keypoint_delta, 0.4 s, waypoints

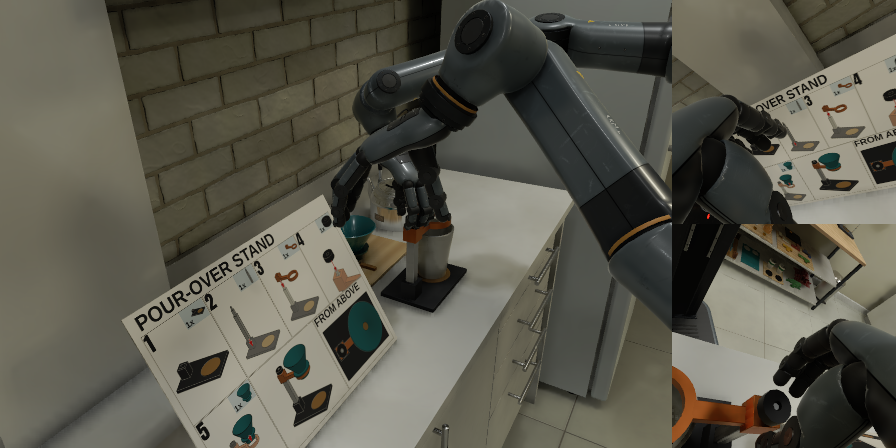R 122 451 915, -2 100 -1, 51 0 -86, 43, tips 17 16 124, 26 76 125, 6 76 125, -15 76 121. L 56 284 593, 0 100 0, 97 0 -23, 96, tips 17 13 122, 29 -106 123, 6 -107 125, -18 -107 121. Base. Camera 1466, -2 45 89, 100 5 0

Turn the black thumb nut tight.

R500500498471500476531502530t500500500i499499500m500500500r500500500 L501500500499499499499499499 B500500500
